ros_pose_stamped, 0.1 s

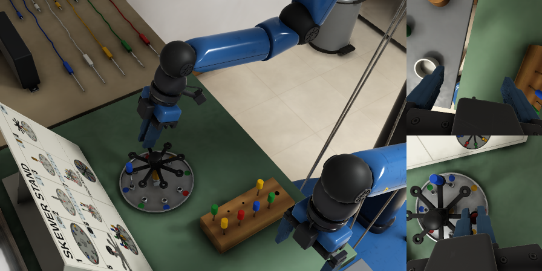R 632 -270 92, 37 -4 -93, -10 -100 0, 12. L 563 160 131, 17 0 -99, 0 -100 0, 94. Base. Camera 970 361 954, -40 -50 -77, -80 59 3
right_pose: {position: {x: 0.6319, y: -0.2701, z: 0.0921}, orientation: {x: 0.981, y: -0.047, z: 0.190, w: 0.011}}
right_gripper: {position: 0.0124}
left_pose: {position: {x: 0.5630, y: 0.1602, z: 0.1310}, orientation: {x: -0.996, y: 0.000, z: -0.086, w: 0.001}}
left_gripper: {position: 0.0940}
base: {forward: 0.0000, left: 0.0000, turn_left: 0.000}

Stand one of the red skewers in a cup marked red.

right_pose: {position: {x: 0.6320, y: -0.2700, z: 0.0920}, orientation: {x: 0.981, y: -0.047, z: 0.190, w: 0.010}}
right_gripper: {position: 0.0264}
left_pose: {position: {x: 0.5630, y: 0.1603, z: 0.1311}, orientation: {x: -0.996, y: 0.000, z: -0.086, w: 0.001}}
base: {forward: -0.0001, left: 0.0000, turn_left: 0.000}
